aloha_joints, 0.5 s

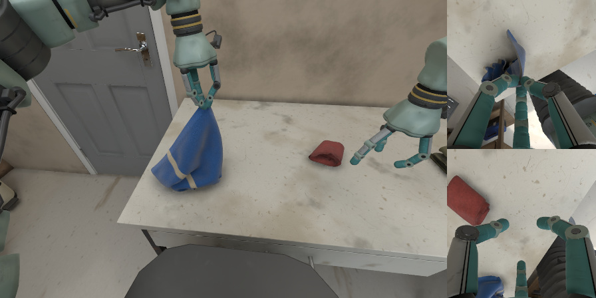R joints 113 56 -102 94 -117 118 9, 496 -360 934, 0 0 -100, -98 20 0, 81, tips 0 -30 146, 31 18 146, -70 40 147. L joints 119 23 -99 75 -96 115 -73, 530 98 1040, -5 -16 -99, 4 -99 16, 0, tips 0 5 148, 9 -7 148, -5 -3 148. Torso joints 229. Base. Head 6 42. Camera 109 7 1271, 74 8 -67, 10 -99 0
[2.072, 0.406, -1.723, 1.309, -1.669, 2.009, -1.277, 0.00, 0.000, 0.005, 0.148, 0.009, -0.007, 0.148, -0.005, -0.003, 0.148, 1.970, 0.973, -1.786, 1.632, -2.038, 2.061, 0.156, 0.57, 0.000, -0.030, 0.146, 0.031, 0.018, 0.146, -0.070, 0.040, 0.147, 0.229, 0.000, 0.000, 0.000, 0.104, 0.733]

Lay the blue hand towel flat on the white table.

[2.091, 0.397, -1.729, 1.287, -1.664, 2.030, -1.298, 0.32, 0.000, -0.025, 0.126, -0.028, 0.016, 0.115, 0.031, 0.018, 0.114, 1.997, 0.965, -1.795, 1.619, -2.034, 2.083, 0.137, 0.57, 0.000, -0.031, 0.146, 0.031, 0.017, 0.146, -0.070, 0.040, 0.147, 0.254, 0.000, 0.000, 0.000, 0.104, 0.733]
